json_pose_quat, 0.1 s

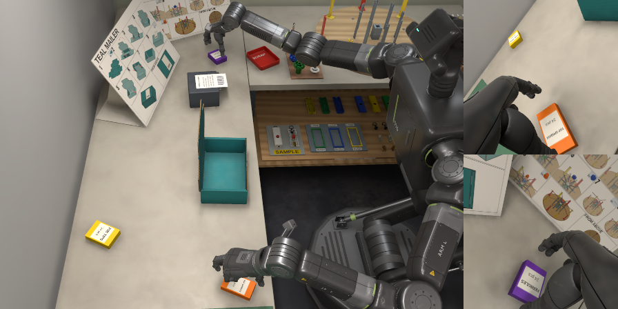R 621 -651 822, 0 0 -100, 54 -84 0, 87, tips 15 -4 124, 24 97 125, 6 98 126, -10 40 66, -21 39 59. L 587 335 823, 0 0 -100, -89 46 0, 96, tips 15 12 123, 23 -106 124, 6 -106 125, -10 -40 66, -21 -39 60. Base. Camera 663 887 1922, -5 -66 -75, -100 5 2
{"right": {"position": [0.621, -0.651, 0.822], "rotation": [0.001, -0.960, -0.282, 0.002], "gripper": 0.087, "thumb": [0.015, -0.004, 0.124], "index": [0.024, 0.097, 0.125], "middle": [0.006, 0.098, 0.126], "ring": [-0.010, 0.040, 0.066], "little": [-0.021, 0.039, 0.059]}, "left": {"position": [0.587, 0.335, 0.823], "rotation": [0.000, 0.518, -0.856, 0.003], "gripper": 0.096, "thumb": [0.015, 0.012, 0.123], "index": [0.023, -0.106, 0.124], "middle": [0.006, -0.106, 0.125], "ring": [-0.010, -0.040, 0.066], "little": [-0.021, -0.039, 0.060]}, "base": [0.000, 0.000, 0.000]}

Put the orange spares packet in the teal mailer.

{"right": {"rotation": [0.002, -0.959, -0.282, 0.003], "middle": [0.006, 0.097, 0.125], "ring": [-0.010, 0.041, 0.065]}, "left": {"position": [0.587, 0.335, 0.822], "rotation": [0.001, 0.517, -0.856, 0.002], "ring": [-0.010, -0.041, 0.066], "little": [-0.021, -0.039, 0.059]}}
